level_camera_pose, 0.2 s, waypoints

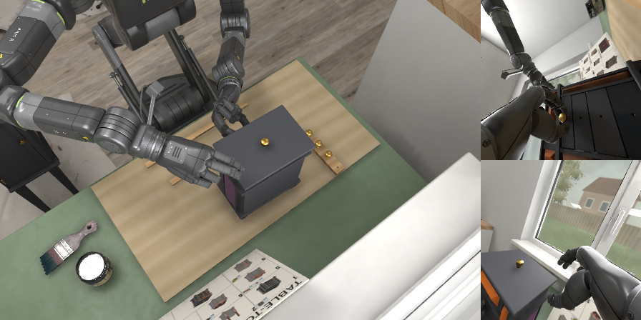R -26 799 362, 61 79 2, 71 -53 -46, 60, tips 15 9 125, 24 84 125, 7 84 126, -10 40 66, -22 39 59. L 17 916 503, 62 -3 -78, 72 42 55, 19, tips 14 -30 124, 24 -63 125, 6 -64 126, -10 -40 66, -22 -39 59. Base. Camera 1887, 1 90 43, 100 -1 0
R494700340561579502571447454060t500500500i500500500m500500500r500500500l500500500 L504729376562497422572542555019t500500500i500500500m500500500r500500500l500500500 B500500500

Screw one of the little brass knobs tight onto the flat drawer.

R493700340561579502571447454060 L504729376562497422571543556009t501495500i500505500m500505500
